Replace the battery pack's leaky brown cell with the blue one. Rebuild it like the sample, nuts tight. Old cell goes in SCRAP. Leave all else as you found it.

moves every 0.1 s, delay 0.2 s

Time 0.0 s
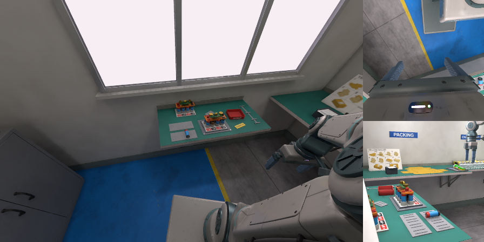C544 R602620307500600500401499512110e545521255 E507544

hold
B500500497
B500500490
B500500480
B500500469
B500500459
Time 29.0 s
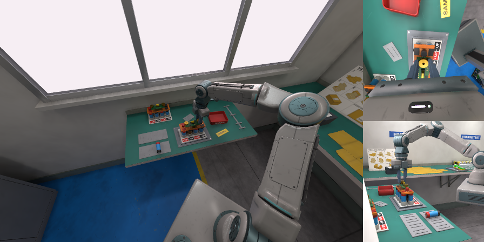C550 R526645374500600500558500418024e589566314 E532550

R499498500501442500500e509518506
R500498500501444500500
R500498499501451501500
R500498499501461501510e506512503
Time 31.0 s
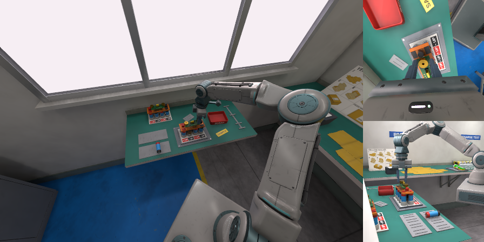C550 R526644374500600500479500402031e582558311 E532550

R500499500500558500500e484486495
R500500500500557500500
R501501500499557500500
R500500500499558500500
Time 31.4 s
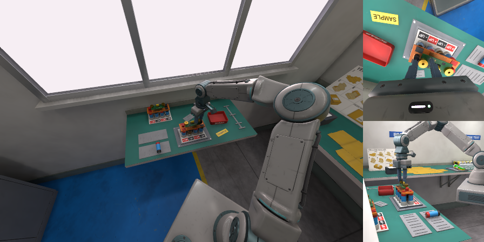C550 R526645374500600500414500449031e575552309 E532550

R499499500499558500500e483490495
R500500500499557500500
R501500500500557500500
R500500500500558500500e483491495
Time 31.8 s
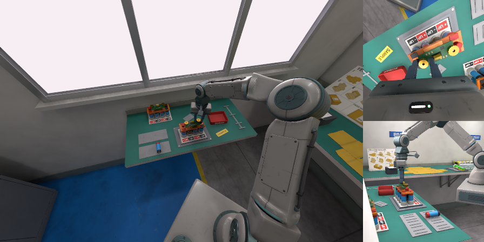C550 R526644374500600500404500529031e568547307 E532550

R500500499499558500500
R501500500499558500500
R500500500500557499500
R500500500500557499500e484495496
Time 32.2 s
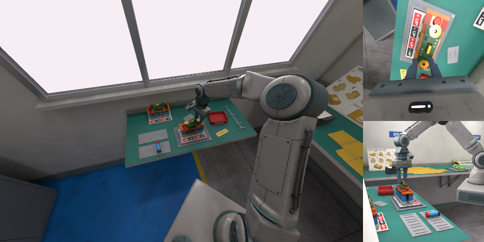C550 R526645374500600500457500590031e560544305 E532550

R500500500500558500500
R501500500500557500500
R500500499500549500500
R500500500500538500500
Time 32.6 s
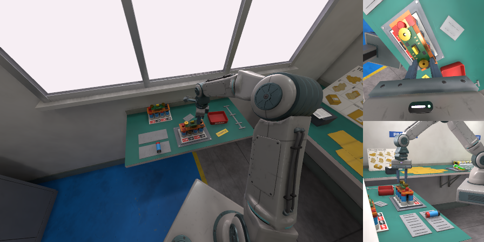C550 R526645374500600500537500593031e553542303 E532550

R501500500500522500500
R500500500500509500500
hold
R500500500500500500488
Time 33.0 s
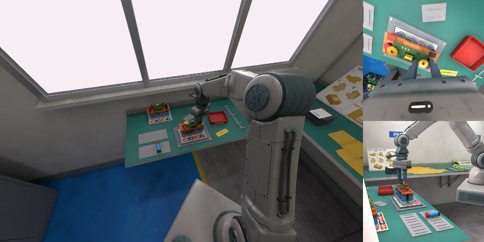C550 R526645374500600500575500566031e550541302 E532550

hold
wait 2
R500499500500499500494
hold
hold
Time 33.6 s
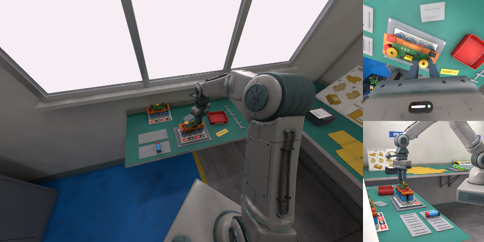C550 R526645374500600500575500566024e550541302 E532550

hold
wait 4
R500499500500486500500
R500498500500470500500e512502502
R500498500500456500500
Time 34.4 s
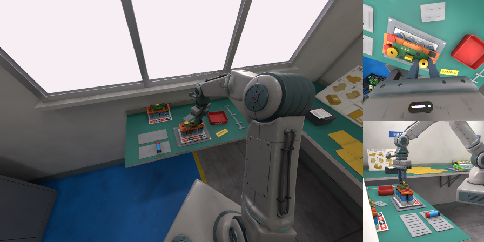C550 R526645374500600500570500571024e550541303 E532550

R500498500500448500500
R500498500500443500500
R500498499500442501500
R500498499500442501500e520505504
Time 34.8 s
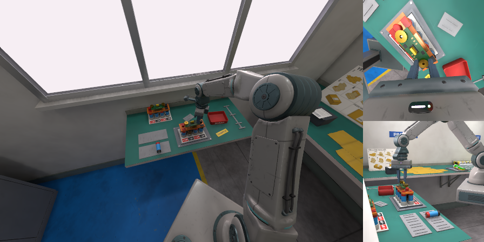C550 R526645374501600500507500600024e556543304 E532550

R500498499500442501500
R499498499501442500500
R499498499501442500500e519508504
R499498499500443501500
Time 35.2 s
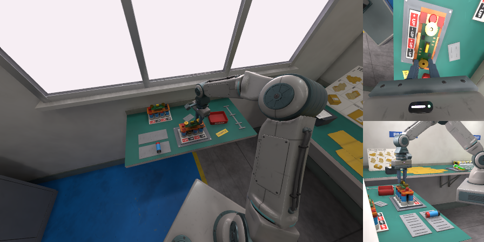C550 R526645374500600500431500572024e563545306 E532550

R500498500500443501500
R500498500500442501500
R500497499501442500500
R500497499501442500500e520512504
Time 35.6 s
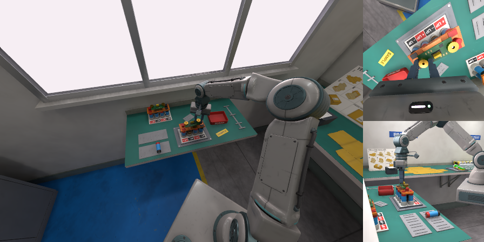C550 R526645374500600500400500498024e571549308 E532550

R500497499501442501500
R501498500500443501500
R500497500500443500500
R500497500501442500500e516515506
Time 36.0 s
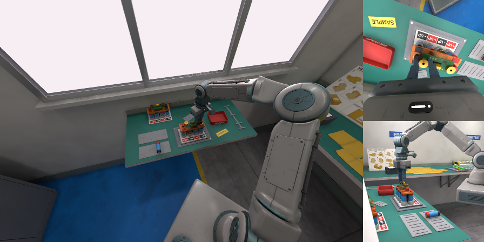C550 R526645374500600500434500425024e579555310 E532550

R500497499501442500500
R501497499501442500500
R500497499501442500500e514517505
R500497499501442500500
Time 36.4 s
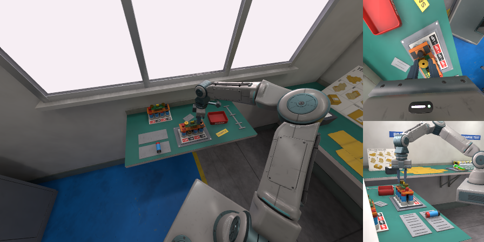C550 R526645374500600500510500401024e585561312 E532550

R500497500501443500500
R500497500501443500500e512517505
R500497500501442501500
R500497500500442501500
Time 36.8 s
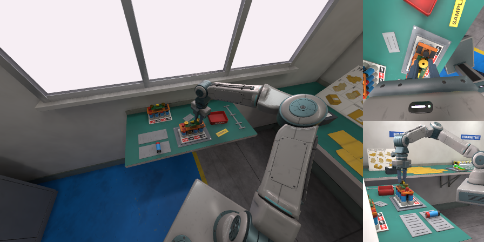C550 R526645374501600500580499440024e590568315 E532550

R500497499501443500500e509516504
R500497499501451500500
R500497499501461501510
R500497500500477501507
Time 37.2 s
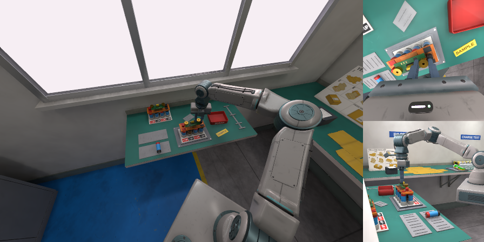C550 R526645374501600500599499514024e593575317 E532550

hold
hold
R500502499500503500500
R500501499500515500500
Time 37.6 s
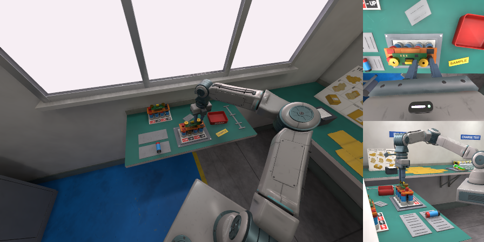C550 R526644374500600500594500534031e594576317 E532550

R500500499499529500500e497494498
R499499500499542500500
R500500500499549500500e493487497
R500500500500553500500
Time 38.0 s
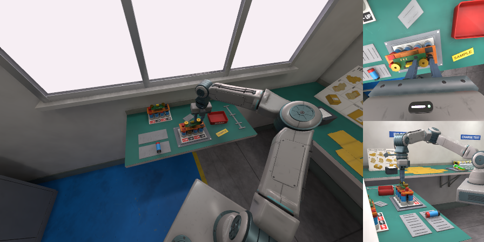C550 R526644374500600500600500498031e593573316 E532550

R501500500499554500500e492484495
R500500500499555500500
R500500500499555500500e490485496
R500499499499554500500
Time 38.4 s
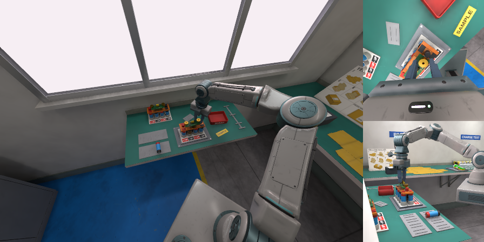C550 R526644374500600500570500429031e589567314 E532550

R500499500499554500500e489485495
R500500500499554499500
R500500500499554499500e487486495
R500500500500554500500
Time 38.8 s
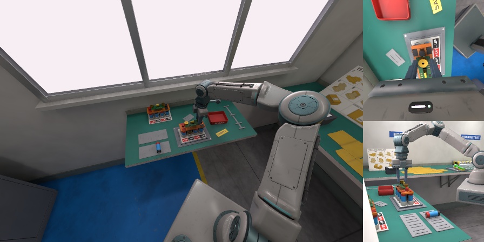C550 R526644374500600500500500400031e584560312 E532550

R501500500500554500500
R500500499499554500500e485486495
R499500500499554500500
R500500500500554500500
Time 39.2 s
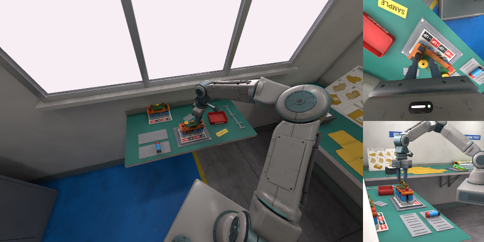C550 R526644374500600500430500429031e578554310 E532550

R500500500500554500500e485489494
R500500499499554500500
R501500500499555500500
R500500500500555500500
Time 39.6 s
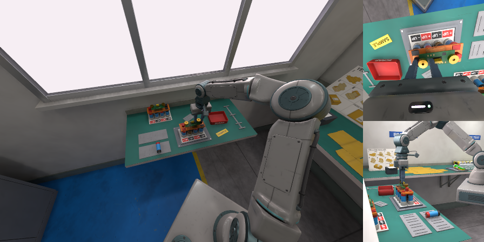C550 R526644374500600500400500498031e572549308 E532550

R500500500500554500500e485491496
R501500500500554500500
R501500500499553500500
R499500500499547500500
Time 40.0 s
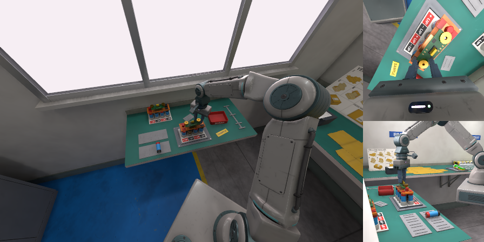C550 R526645374500600500428500569031e565546306 E532550

R500500500500538500500
R501500500500522500500e496498498
R500499499500508500500
R500500500
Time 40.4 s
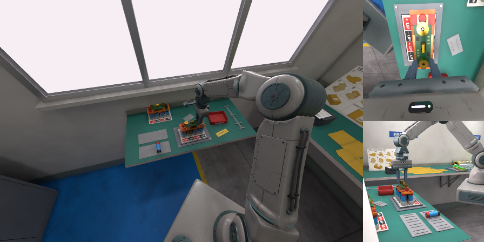C550 R526644374500600500474500597031e560544305 E532550

R500500500500500500488
hold
hold
hold
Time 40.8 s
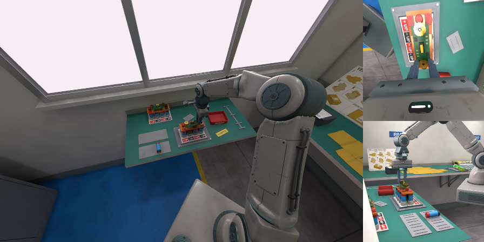C550 R526644374500600500475500597024e560544305 E532550

R500500500500499500494
hold
R500500500500500500500
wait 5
R500501500
hold
hold
R500501500500486500500
R500501500500470500500
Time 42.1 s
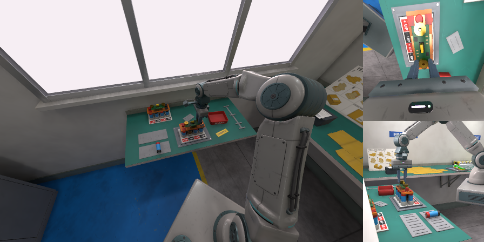C550 R526644374500600500475500597024e560544305 E532550

R500501500500457500500
R500500500501450500500e517507504
R500500500501446500500
R500500500501445500500
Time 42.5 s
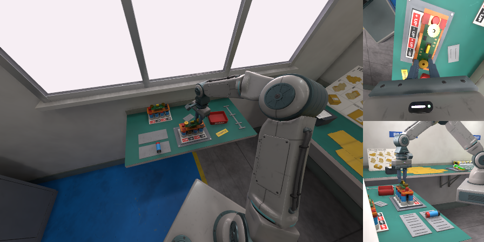C550 R526644374500600500428500570024e564546306 E532550

R500500500500445501500
R500500500500446501500e519512506
R500500500500446500500
R499500500501446501500
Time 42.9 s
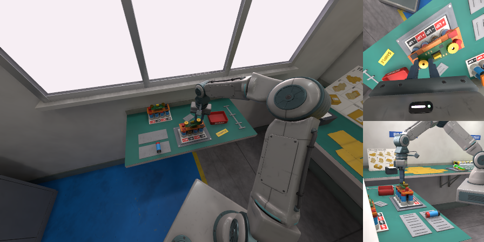C550 R526644374500600500400500499024e571549308 E532550

R499500500501446501500e518513506
R499500500501445500500
R499500500500445500500
R499500500501446500500e516516506
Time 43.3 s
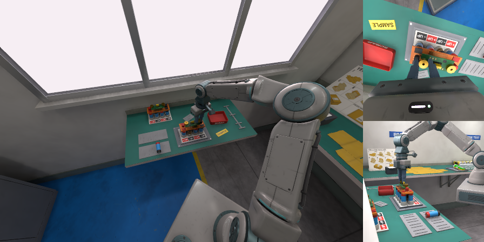C550 R526645374500600500430500429024e578555310 E532550

R499499500501446501500
R499499500500446501500
R499500500500446500500
R499500499501446500500e513517506
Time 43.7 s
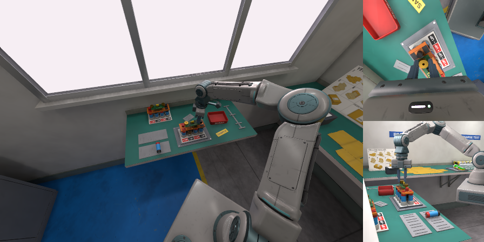C550 R526644374500600500500500400024e584561312 E532550

R499500499501445501500
R499500499501445501500
R499500499501446500500e510517505
R499500499500446500500
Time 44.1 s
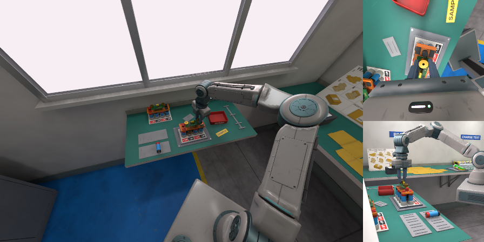C550 R526644374500600500570500429024e589567314 E532550

R499500499500446500500
R499500499500447500500e508516505
R500500499501453500500
R500500499500462501500
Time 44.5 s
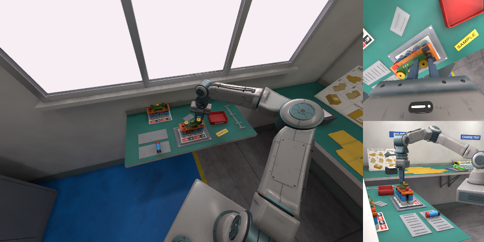C550 R526644374501600500600499498024e593574316 E532550

R500500499500477500500
hold
hold
hold
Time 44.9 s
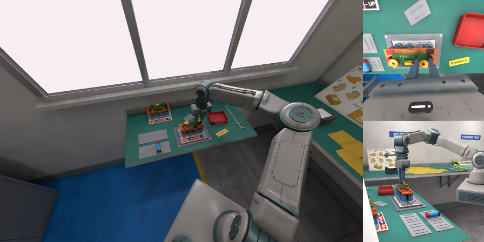C550 R526645374500600501594500534024e594577317 E532550

R500498499
R499496499
R500494499
R500494500
R500493500
